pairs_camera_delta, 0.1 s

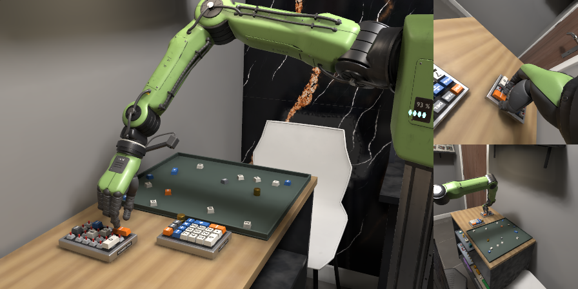R -206 161 948, -7 93 37, -38 32 -87, 10, tips 15 29 124, 16 65 126, 6 44 74, -10 40 66. Base. Camera 500, 1 -95 -31

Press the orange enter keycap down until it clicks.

position x=+2 y=-2 z=+5 rotation rx=+2.0 ry=-0.8 rz=-4.9 grip=-1 thumb thumb_x=+0 thumb_y=+0 thumb_z=+0 index index_x=+0 index_y=-1 index_z=+0 middle middle_x=+0 middle_y=+0 middle_z=+0 ring ring_x=+0 ring_y=+0 ring_z=+0 | base forward=+0 left=+0 turn_left=+0.0
